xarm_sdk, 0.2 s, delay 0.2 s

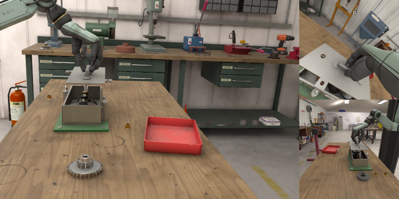R 385 -388 178, 2 -6 -100, 31 -95 7, 7, tips 20 43 148, 30 69 150, 9 69 150, -13 51 67. Base. Camera -639 -775 364, 95 15 -26, 17 -98 6
arm.set_servo_cartesian([384.8, -388.1, 178.2, 176.0, -0.2, 18.2])
arm.set_gripper_position(52)
arm.move_thumb(19.7, 42.9, 148.4)
arm.move_index(29.9, 69.1, 149.6)
arm.move_middle(9.0, 68.9, 150.1)
arm.move_ring(-13.5, 50.6, 67.4)
base.move(0.0, 0.0, 0.0)

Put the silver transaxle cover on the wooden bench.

arm.set_servo_cartesian([423.5, -450.9, 186.9, 176.2, 0.3, 18.2])
arm.set_gripper_position(0)
arm.move_thumb(23.6, 76.7, 133.0)
arm.move_index(27.4, 52.7, 142.7)
arm.move_middle(6.3, 51.4, 141.0)
arm.move_ring(-13.4, 50.1, 68.1)
base.move(0.2, 0.0, 0.0)
